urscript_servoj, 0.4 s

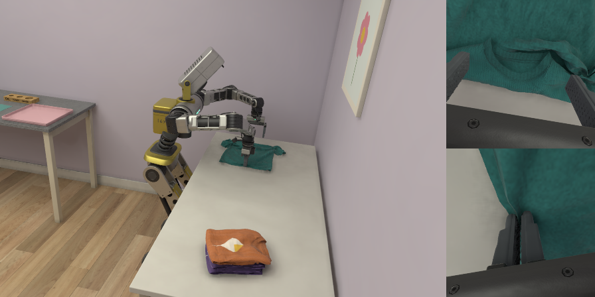R joints 101 4 -120 90 -77 60 -96, 407 31 795, 0 3 -100, 7 100 3, 4. L joints 89 60 -85 109 -90 93 -41, 421 266 895, 0 0 -100, -100 0 0, 109. Torso joints 334. Base. Camera 530 -1844 1735, -13 90 -41, 98 18 8
servoj([1.7685, 0.0653, -2.0889, 1.5757, -1.3448, 1.0443, -1.6718]) # right
rq_move(245) # right
servoj([1.5480, 1.0458, -1.4896, 1.8988, -1.5624, 1.6277, -0.7171]) # left
rq_move(2) # left
set_torso([0.334])
set_base([0.000, 0.000, 0.0000])

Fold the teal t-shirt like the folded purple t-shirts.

servoj([1.7702, 0.1386, -2.0800, 1.6365, -1.3622, 0.9930, -1.6918]) # right
rq_move(242) # right
servoj([1.5227, 0.9624, -1.4981, 1.9161, -1.5886, 1.6065, -0.6208]) # left
set_base([0.000, 0.000, 0.0001])
